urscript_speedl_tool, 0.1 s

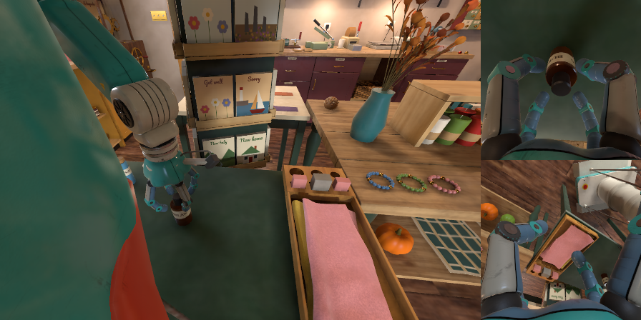R 330 84 -48, -1 100 1, -95 -1 30, 44, tips 0 -29 123, 96 0 109, 0 28 123, -95 0 110. L -140 318 267, 0 100 1, 70 1 -71, 49, tips 0 31 123, 32 0 123, 0 -31 124, -31 0 123. Base. Head 52 38. Camera 399, 0 62 79, 100 0 0

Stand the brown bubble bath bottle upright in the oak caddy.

speedl(in_tool([0.000, 0.000, 0.000, 0.00, 0.00, 0.00]), a=5) # right
rq_move(165) # right
set_thumb([0.000, 0.000, 0.000]) # right
set_index([0.000, 0.000, 0.000]) # right
set_middle([0.000, 0.000, 0.000]) # right
set_ring([0.000, 0.000, 0.000]) # right
speedl(in_tool([0.000, 0.000, 0.068, 0.00, 0.00, 0.00]), a=5) # left
rq_move(176) # left
set_thumb([0.000, -0.013, 0.000]) # left
set_index([-0.011, 0.000, 0.000]) # left
set_middle([0.000, 0.014, 0.000]) # left
set_ring([0.016, 0.000, 0.000]) # left
set_base([0.000, 0.000, 0.00])
set_head([0.00, 0.00])
